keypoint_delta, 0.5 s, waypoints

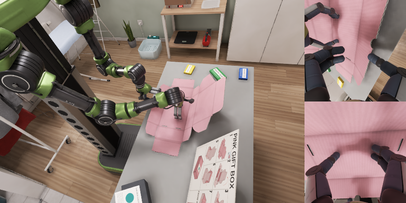R -3 871 591, 1 100 -1, -27 -1 -96, 76, tips 0 -47 145, 12 47 146, -12 46 146. L -128 832 662, 59 79 -20, -76 62 21, 50, tips 0 37 130, 12 -31 131, -12 -31 131. Base. Camera 1769, -15 78 61, 98 19 0

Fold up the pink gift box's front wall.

R497514499496499499500500507t500499500i500499501m500499501 L512492497515489495493503501t500487498i500500500m500500500 B500499500
